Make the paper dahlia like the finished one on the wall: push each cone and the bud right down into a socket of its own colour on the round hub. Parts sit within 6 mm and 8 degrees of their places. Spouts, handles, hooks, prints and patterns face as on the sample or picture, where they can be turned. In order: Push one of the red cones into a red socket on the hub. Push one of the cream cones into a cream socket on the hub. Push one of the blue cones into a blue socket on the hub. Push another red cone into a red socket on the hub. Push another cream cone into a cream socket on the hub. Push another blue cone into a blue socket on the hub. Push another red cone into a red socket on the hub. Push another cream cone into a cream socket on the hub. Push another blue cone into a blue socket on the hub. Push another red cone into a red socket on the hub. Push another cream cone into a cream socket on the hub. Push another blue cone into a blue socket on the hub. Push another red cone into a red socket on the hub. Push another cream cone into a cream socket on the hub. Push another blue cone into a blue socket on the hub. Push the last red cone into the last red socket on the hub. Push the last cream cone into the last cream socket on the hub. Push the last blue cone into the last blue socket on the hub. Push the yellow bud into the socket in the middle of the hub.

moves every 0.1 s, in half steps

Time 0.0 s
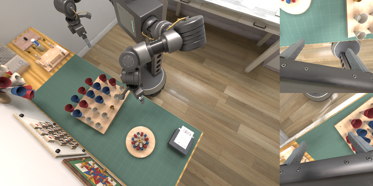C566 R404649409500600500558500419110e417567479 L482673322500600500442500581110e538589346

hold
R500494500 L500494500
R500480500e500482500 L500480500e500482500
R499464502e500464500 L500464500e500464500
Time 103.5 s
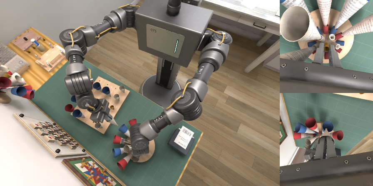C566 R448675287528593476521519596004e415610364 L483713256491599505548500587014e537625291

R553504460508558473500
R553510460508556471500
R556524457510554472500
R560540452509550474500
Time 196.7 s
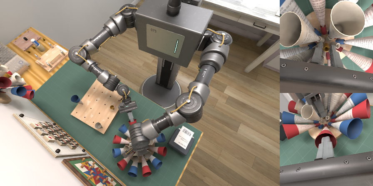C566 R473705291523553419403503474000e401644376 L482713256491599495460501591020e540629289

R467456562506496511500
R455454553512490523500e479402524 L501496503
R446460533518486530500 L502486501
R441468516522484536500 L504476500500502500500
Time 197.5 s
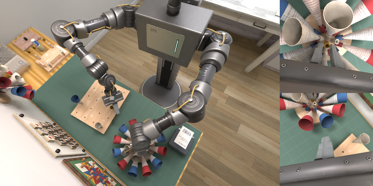C566 R450691301512579439417475450000e399610381 L483709255490599498478500598021e541625288

R437492479526476531500 L501500503500564500500
R440494478527474529500 L501500503500566500500
R441500474527474527500 L499500502500564500500
R440504472526472525500 L499500502502558501500
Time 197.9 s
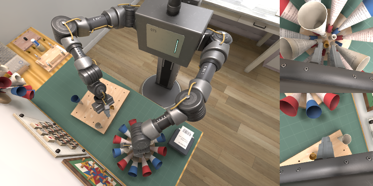C566 R436691296503591458435470430000e407602375 L483709256490599502527500596021e539623289

R441508470527472523500 L502500501502542501500
R441512470527472523500 L502500501500526500500
R441520465524476519500e557528440
R443528464520480513500e548552445
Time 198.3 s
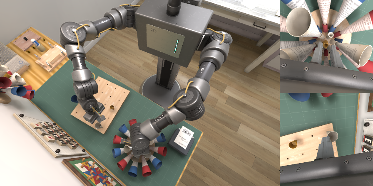C566 R423693289495597477455477413000e419604363 L483709256491599505548500588021e538622290

R460532476512488507500e531546463 L498500499500500500500
R481528489
R492514499
R499504502
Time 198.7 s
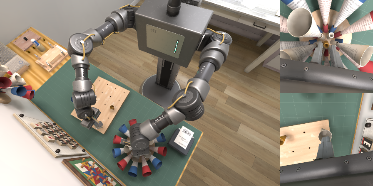C566 R418699286494598482461481410000e423611358 L483709256491599505548500588021e538622290

hold
hold
R499502497 L501504498
R499506497 L499508497
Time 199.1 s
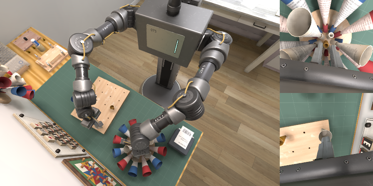C566 R418699286493598482461481410000e423611358 L483709256491599505548500588021e538623290

R499516497 L498512499
R501526498 L499516502
R500534500 L500514500
R500534500e495534496 L500510500500500500494
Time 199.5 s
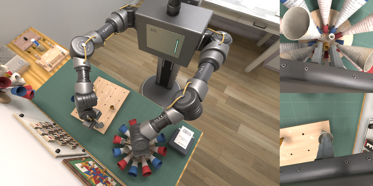C566 R418704286493598482461481410000e423614357 L483712256491599505548500588021e537625291

R500524500e494528498 L500506500
R501516503500500500510
R500508500499500502508 L500502500500500500494
R500506500
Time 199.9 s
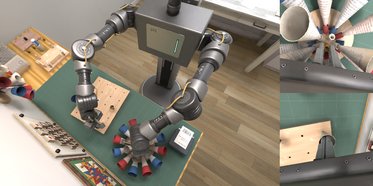C566 R418708286493598482461481410004e423618357 L483713256491599505548500588014e536626291

hold
L500502500500500500495
hold
R501500498
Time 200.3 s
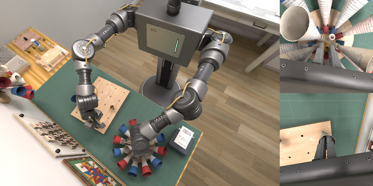C566 R418708286493598482461481410004e423618357 L483713256491599505548500588014e536626291

R501488498
R502470501500502500500
R508444501499508497500
R517428505500516496500
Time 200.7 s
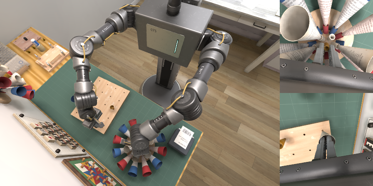C566 R419699286493598482457481412004e423614358 L483713256491599505548500588014e537625291

R528430510497536492500
R536442512497556488500
R535454509499564482500
R534464508498564480500
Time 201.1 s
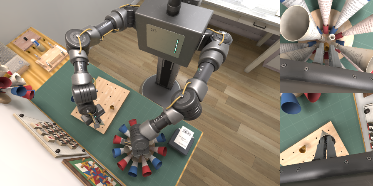C566 R426687288496598482423486437004e422607360 L483713256491599505547500588014e537626291

R533468505499566478500
R531472505501564477500e500488504
R533476504503564477500e506484502
R537476501503564477500e506484501
